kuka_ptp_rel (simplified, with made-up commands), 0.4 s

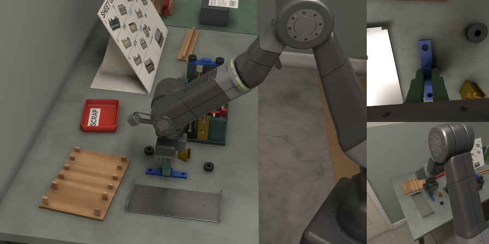R joints -29 43 87 0 50 -1, 531 190 22, 0 0 -100, 50 -87 0, 11. Torso joints 438. Base. Camera 2 912 901, 44 -64 -63, -80 -59 5

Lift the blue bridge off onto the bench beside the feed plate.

PTP_REL {A1 -0.11, A2 -0.01, A3 0.39, A4 -0.36, A5 -0.71, A6 0.34}
GRIP(28.2)
